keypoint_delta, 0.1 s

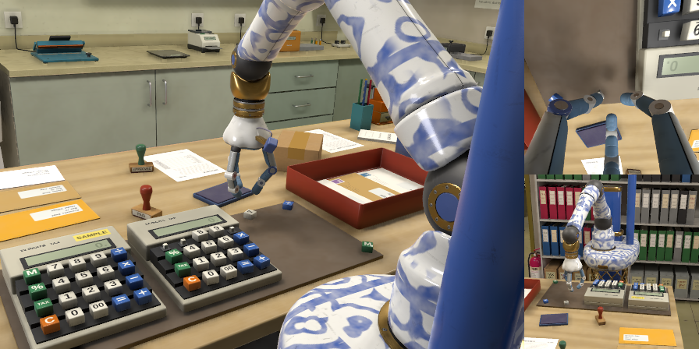R -14 396 951, -1 100 -1, -100 -1 1, 31, tips 0 -23 146, 20 12 147, -20 12 147. Base. Camera 487, 2 36 93, 100 -6 0

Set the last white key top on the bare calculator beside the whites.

R512524527504501507496501500t500500500i500500500m501499500 B500500500
